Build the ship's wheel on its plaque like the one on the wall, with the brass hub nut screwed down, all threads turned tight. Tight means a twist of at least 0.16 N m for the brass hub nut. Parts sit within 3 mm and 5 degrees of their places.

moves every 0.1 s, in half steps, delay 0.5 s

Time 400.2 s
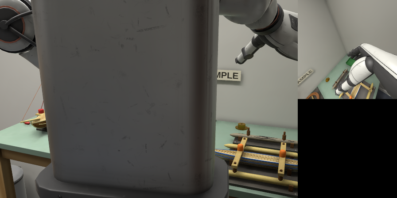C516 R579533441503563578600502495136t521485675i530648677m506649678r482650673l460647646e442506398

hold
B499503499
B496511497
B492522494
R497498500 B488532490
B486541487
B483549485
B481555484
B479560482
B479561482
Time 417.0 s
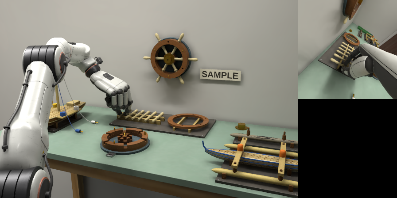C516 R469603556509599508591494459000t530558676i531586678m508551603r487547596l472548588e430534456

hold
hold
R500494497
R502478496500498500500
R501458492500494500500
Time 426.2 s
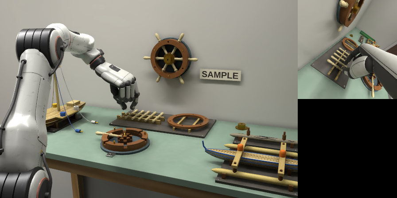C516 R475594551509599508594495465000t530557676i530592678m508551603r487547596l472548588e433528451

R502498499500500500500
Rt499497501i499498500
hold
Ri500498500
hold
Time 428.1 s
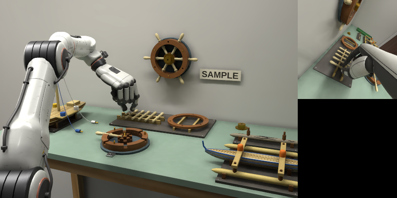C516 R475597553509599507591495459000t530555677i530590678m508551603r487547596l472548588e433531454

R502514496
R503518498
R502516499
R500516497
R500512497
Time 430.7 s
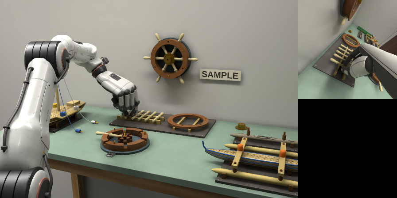C516 R476603553509599507591495459000t531559676i532585677m508551603r487547596l472548588e433531454

R502448479501478502500
R502458464500462503500
R502470454501452502500
R499486451501446502500
R498496450501444504500
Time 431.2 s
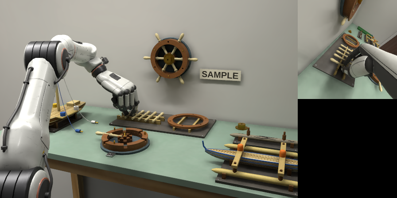C516 R476600553509599508592494461000t532560676i532586678m508551603r487547596l472548588e433529452

R499498447501444504500
R500498446501444502500
R499498447501442502500
R500496448500444503500
R499496451498446504500
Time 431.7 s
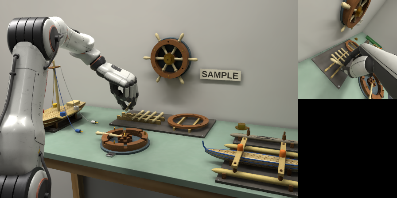C516 R475593543504599510600496500000t532560676i532586678m508551603r487547596l472548588e433511427

R500498458500452503500
R500498463500458503500
R501498467500464503500
R501498470500468503500
R499498474500470503500
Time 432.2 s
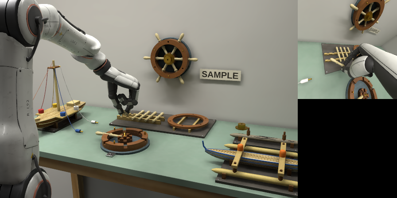C516 R474593531497600509588499547000t532560676i532586678m508551603r487547596l472548588e433504406

R500498476500472503500
R500498476498474501500
R500498476498474501500
R498498477498472501500
R500500476500472503500
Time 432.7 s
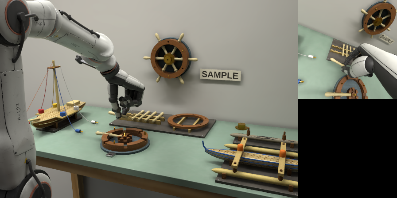C516 R474593521492599506564501577000t532560676i532586678m508551603r487547596l472548588e432503393

R500500476500472503500
R500498476498470501500
R499498474498468501500
R499498471498466501500
R499500468498464501500
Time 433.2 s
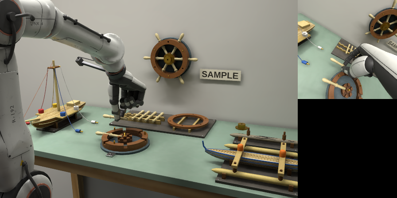C516 R474593515490599502542502591000t532560676i532586678m508551603r487547596l472548588e431503389

R499500468498462501500
R498500467496460501500
R498498462496456501500
R497500458496452501500
R498500457496450501500
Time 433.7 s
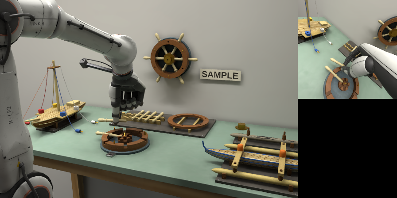C516 R473593507489599499514503599000t532560676i532586678m508551603r487547596l472548588e430503388

R498504460496450501500
R498510462496454501500
R498518470496466501500
R500526480496480501500
R500518490496490501500
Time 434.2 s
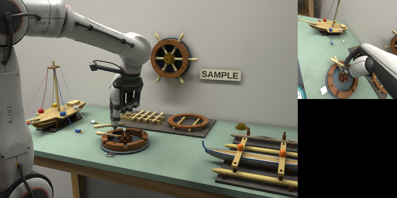C516 R472593497492599493470505595000t532560676i532586678m508551603r487547596l472548588e433503391

hold
R499500498
hold
hold
hold
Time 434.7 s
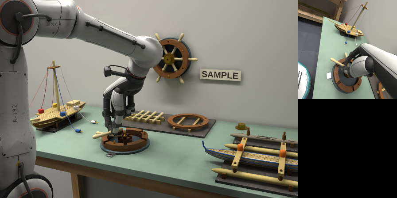C516 R472597489495599489443506582000t532560676i532586678m508551603r487547596l472548588e436503395

hold
R500500500
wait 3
R501508502500498503500
R502520503
R501522502498498501500
R502516499
R500512497
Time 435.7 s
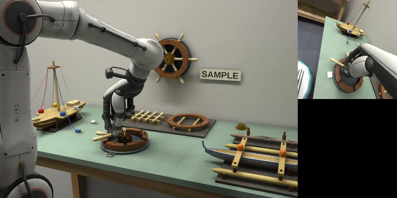C516 R472597489495599488442507581000t532560676i532586678m508551603r487547596l472548588e436503395

R499510498
hold
R500502500
hold
hold
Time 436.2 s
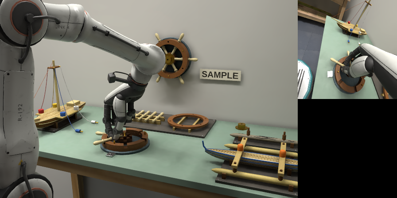C516 R472601489494599487441507580000t532560676i532586678m508551603r487547596l472548588e438503398

Rt497496501i500504500
Rt497493501
Rt498491502
Rt499495501i499504500
Rt500502500
Rt501505499i499502500
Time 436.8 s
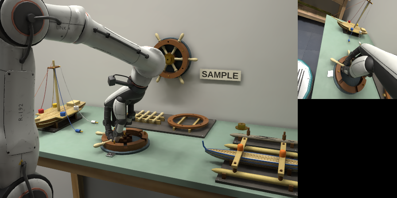C516 R472603489494599487441507580000t532560676i532586678m508551603r487547596l472548588e439503398

hold
hold
hold
R502498499
R504494499
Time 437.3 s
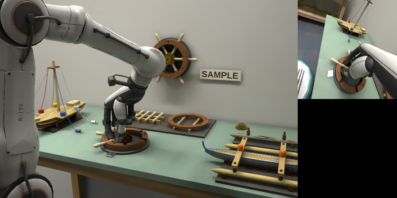C516 R472603489494599487441507580000t529553677i531591678m508551603r487547596l472548588e439503398

R504474502501504502500
R502456506501512502500
R504454519500528500500
R506464533501544502500
R508480539503552500500
R509492540504556499500
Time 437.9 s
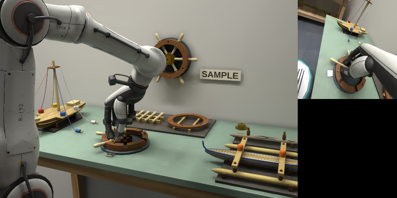C516 R473602490494599487441507580000t530557676i530592678m508551603r487547596l472548588e439503398

R506498540504554499500
R507498537504550499500
R505498534505546496500
R505500531505542496500
R505500528503540498500
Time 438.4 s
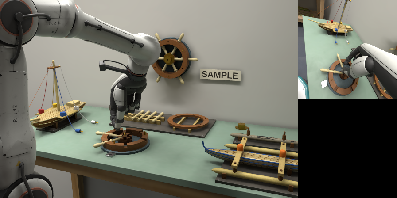C516 R474593499488599492477506597000t530557676i530592678m508551603r487547596l472548588e434503393

R504500526503536498500
R503500525502534496500
R504500522502532496500
R504498522503530498500
R502500520502528499500
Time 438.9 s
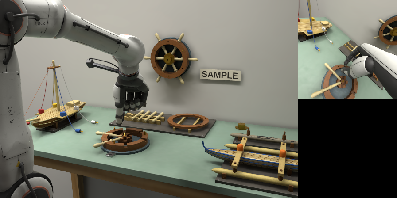C516 R476593508487599498516504599000t530557676i530592678m508551603r487547596l472548588e432503390

R502500520500528497500
R502500520500528497500
R504498522502528499500
R504498522502530499500
R504498522500532497500
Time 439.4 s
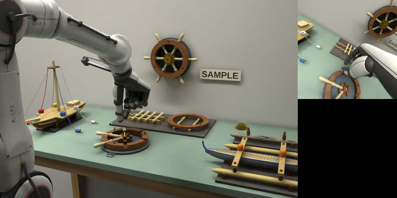C516 R477593515488599504547502588000t530557676i530592678m508551603r487547596l472548588e431503390

R503500525500534497500
R504500529502538496500
R505498534502544496500
R505498541500552497500
R506500545500556497500
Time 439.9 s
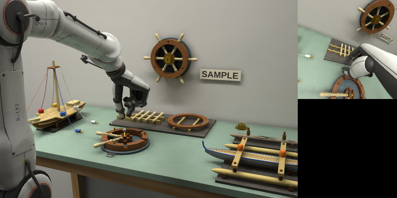C516 R478593521490599507568501574000t530557676i530592678m508551603r487547596l472548588e432503393

R505500548499560496500
R505500548499562496500
R504502546499560498500
R506504545499558498500
R504508544498554497500
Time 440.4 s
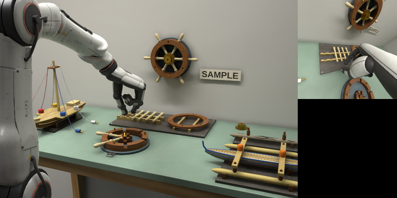C516 R479593531496599511592499540000t530557676i530592678m508551603r487547596l472548588e434504405

R504514539497550500500
R501518529498538501500
R501516519500528500500
R501510509500514500500
hold
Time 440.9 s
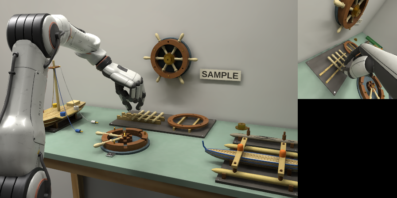C516 R482593544506599511599496485000t530557676i530592678m508551603r487547596l472548588e435514432

hold
hold
hold
hold
R503496498
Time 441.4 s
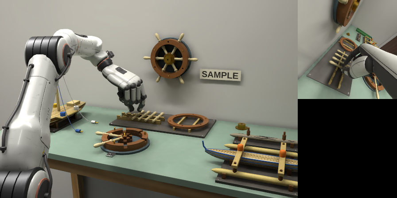C516 R482597550509599508591495459000t530557676i530592678m508551603r487547596l472548588e435528451

hold
R500496497
hold
hold
Rt499498501i499498501
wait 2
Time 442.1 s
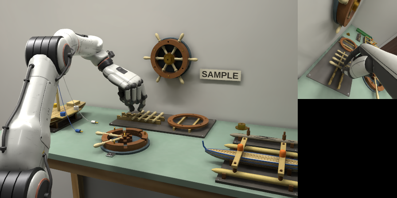C516 R482596550509599508591495459000t530557676i530592678m508551603r487547596l472548588e436528450

Rt500499500
hold
hold
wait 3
R502506499
R500516500499500498500
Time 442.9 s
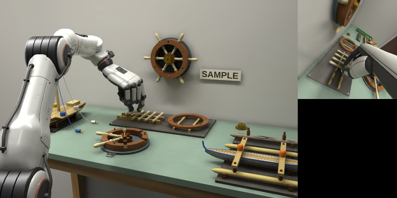C516 R482596550509599508591495459000t529554677i530590679m508551603r487547596l472548588e436528450

R499520498
R499518498
R500514497
R500514497
R502508499
R500506497
R500504497
R500502497
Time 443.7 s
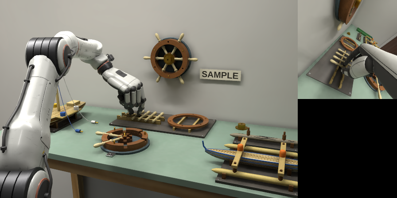C516 R482601550510599507591494459000t529554677i530590679m508551603r487547596l472548588e435529451

hold
hold
hold
Rt501506498i501492498
hold
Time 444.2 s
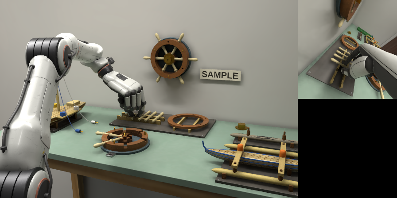C516 R482603550510599507591494459000t530554677i530590679m508551603r487547596l472548588e435529451

Ri501492498
Ri500492497
Rt501504498i500492497
Rt501506498
Rt501508498
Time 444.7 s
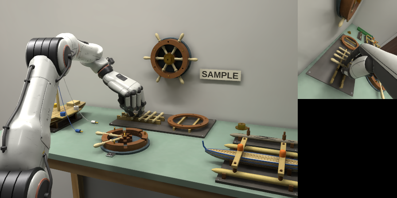C516 R482603550510599507591494459000t530557676i530587678m508551603r487547596l472548588e435529451

Rt502510498
Rt502511497i499492498
hold
hold
hold
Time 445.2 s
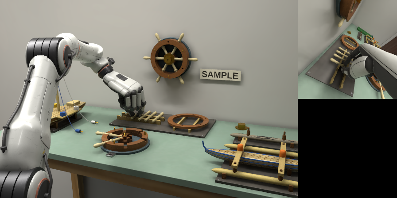C516 R483603550510599507591494459000t531559676i531585677m508551603r487547596l472548588e436529451

hold
R500496497
R502476496501496502500
R503456493501490502500
R503450480501472502500
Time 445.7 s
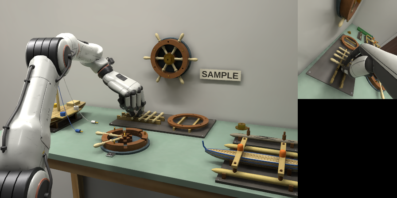C516 R482603550510599507591494459000t531561676i531586678m508551603r487547596l472548588e435529451

R501460470500454503500
R502474462501446504500
R502486462501442504500
R504494460502440503500
R502496459502438503500
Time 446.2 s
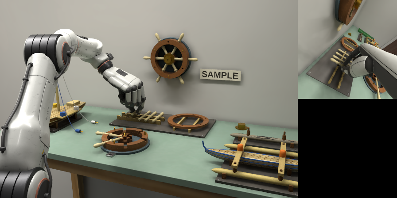C516 R482597548508599508595495469000t532560676i531586678m508551603r487547596l472548588e435524446

R502496459501440504500
R500496463500442503500
R502496464500446503500
R502498469500450503500
R503498473500456503500
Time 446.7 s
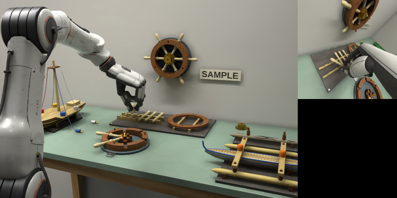C516 R482593540500599510598498518000t532560676i531586678m508551603r487547596l472548588e436510425

R501498474498462504500
R501498477500466503500
R500498480500468503500
R500498480500468503500
R500498480500468503500
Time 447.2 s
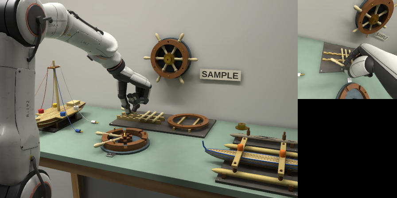C516 R482593530493600506575502566000t532560676i531586678m508551603r487547596l472548588e436504404

R500498480500470503500
R502498482498468501500
R500498480497468502500
R500498480497466502500
R499498478498464501500
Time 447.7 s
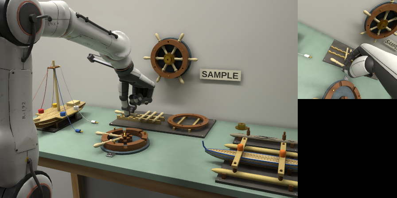C516 R482593525490599502553503585000t532560676i531586678m508551603r487547596l472548588e436504401

R500500476498462501500
R500500476497458502500
R499500474497456502500
R499498471497452502500
R499498468496448501500
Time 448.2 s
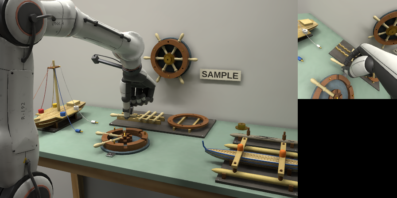C516 R482593520489599497525506597000t532560676i531586678m508551603r487547596l472548588e437504400

R498500467496444501500
R497500465494442499500
R498500462494440499500
R498500462493440500500
R498500462493440500500
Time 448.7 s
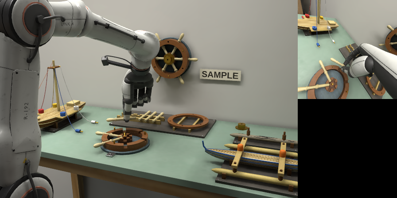C516 R482593512492599490479508597000t532560676i531586678m508551603r487547596l472548588e441505404

R498500462493440497500
R496500461493438497500
R496500461493440497500
R496500461495440496500
R496502461495440496500
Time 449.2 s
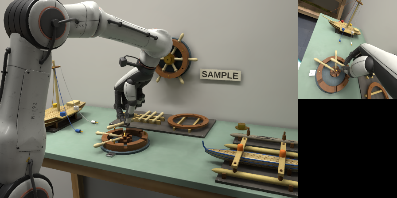C516 R481593503500599486435511575000t532560676i531586678m508551603r487547596l472548588e446506409

R498506462493442497500
R499510464493448497500
R500518473495462496500
R499522481496476498500
R500516490497488500500
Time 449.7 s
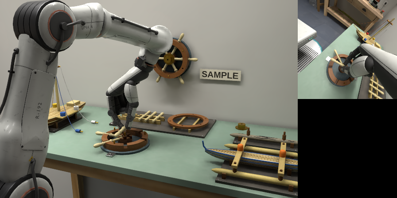C516 R481593493512599488405515527000t532560676i531586678m508551603r487547596l472548588e448508413

R499504496497496500500
hold
hold
R497510500497500500500
R496520501496498501500
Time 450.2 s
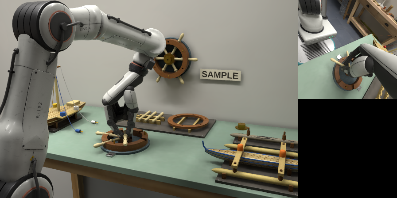C516 R481597487518598492402517491000t532560676i531586678m508551603r487547596l472548588e447508414

R496522501
R499516498
R499510498
R499508498
R499504498
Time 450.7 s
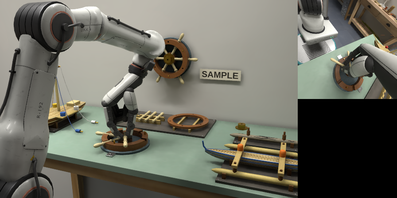C516 R480598487518598490402517490000t532560676i531586678m508551603r487547596l472548588e447508415

R499502498
hold
hold
hold
hold
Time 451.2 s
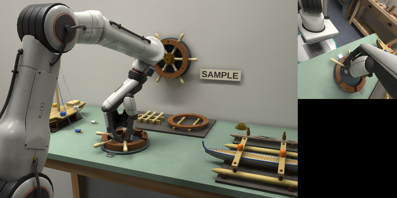C516 R480603487518598489402517489000t532560676i531586678m508551603r487547596l472548588e448509417

hold
R499500498
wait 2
Rt498500499
Rt499500498
R499498498t500496499i500504500
Ri500504500
Rt501499500
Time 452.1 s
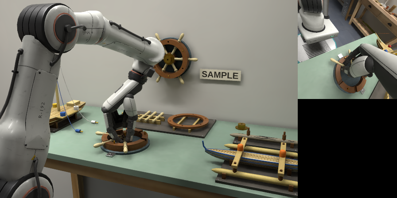C516 R480603487518598489402517489000t532560676i531586678m508551603r487547596l472548588e448509417

Rt499500501i500504500
Rt499501501i500504500
Rt499502501i500505500
Ri501507501
Ri502507502
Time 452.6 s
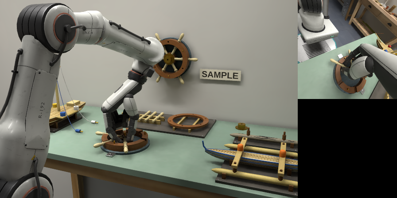C516 R480603487518598489402517489000t531556675i531587677m508551603r487547596l472548588e448509417

Ri502506502
Ri502505502
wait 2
R499498498
R500494500499500498500i501506502
R500476503500504500500i500506501
R501460504500512500500
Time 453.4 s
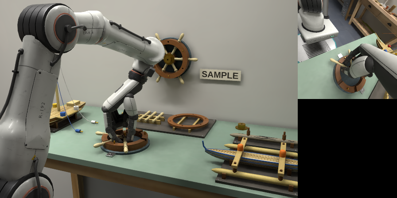C516 R480603487518598489402517489000t530557677i532590678m508551603r487547596l472548588e448509417

R503456515501530502500i499499499
R506466525501546502500i498496499
R508480531502556503500
R509492533502558503500
R509496533502560503500
R509498533504562502500
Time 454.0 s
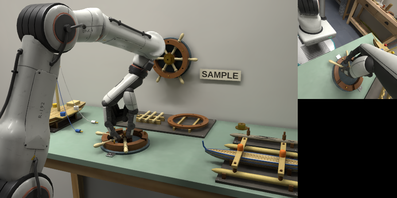C516 R480596489517598487401517500000t530557677i532596679m508551603r487547596l472548588e448509417

R508498531506560501500
R508498531506560501500
R509500530507560503500
R509500530507560500500
R507500530507560500500
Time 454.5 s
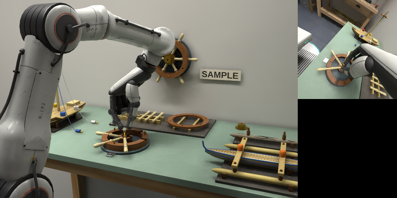C516 R482593497506598481413514547000t530557677i530592678m508551603r487547596l472548588e450509416

R505498531509560499500
R505498528508558497500
R505498528506556498500
R506498525506552498500
R505500524505548496500
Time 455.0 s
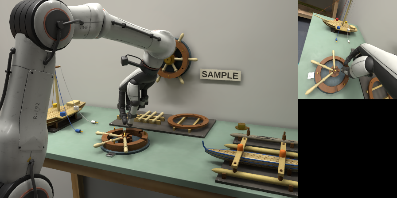C516 R483593506494598483452512587000t530557677i530592678m508551603r487547596l472548588e447507410

R504500522505546496500
R502500520505542496500
R503498518504540495500
R503498518502538496500
R503498518503534498500
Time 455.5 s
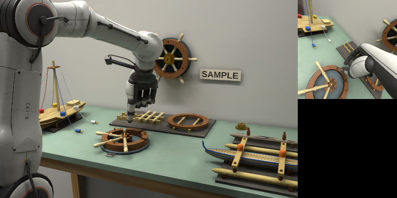C516 R485593515487599493505508600000t530557677i530592678m508551603r487547596l472548588e440504403

R502500516503532498500
R502500513502532496500
R501500514502530496500
R502500516500530497500
R502500516500530497500
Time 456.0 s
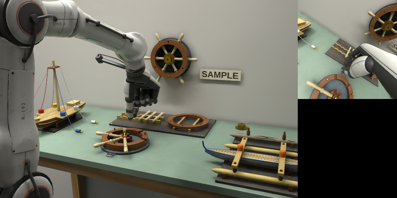C516 R485593521487599499538506592000t530557677i530592678m508551603r487547596l472548588e437504400

R502498516500532497500
R502498516502534496500
R504498519502538496500
R504498522502542496500
R501500526500550497500
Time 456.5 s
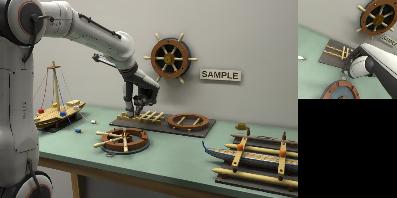C516 R486593526489599505566503575000t530557677i530592678m508551603r487547596l472548588e436504402

R501498529500554497500
R503500532499558496500
R503500532498560494500
R502504533499560496500
R502506533499560496500
